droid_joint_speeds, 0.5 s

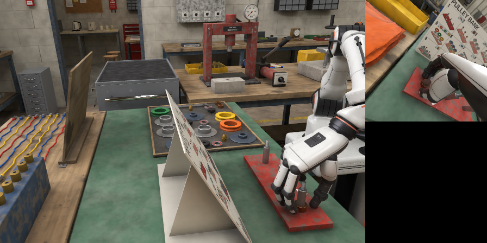R joints -62 30 77 -58 72 59, 486 556 41, 0 -1 -100, 100 -4 0, 37, tips 21 37 176, 34 95 178, 9 97 178, -14 58 90, -31 56 81. Torso joints 347. Base. Camera 854 1090 501, -12 -92 -37, -99 14 -3

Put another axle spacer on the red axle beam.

[0.00, -0.05, -0.22, -0.02, 0.27, -0.28, 0.72, 0.000, 0.000, 0.000, 0.000, 0.000, 0.000, 0.000, 0.000, 0.000, 0.000, -0.001, 0.005, 0.001, -0.002, 0.006, 0.000, 0.000, 0.000, 0.000]
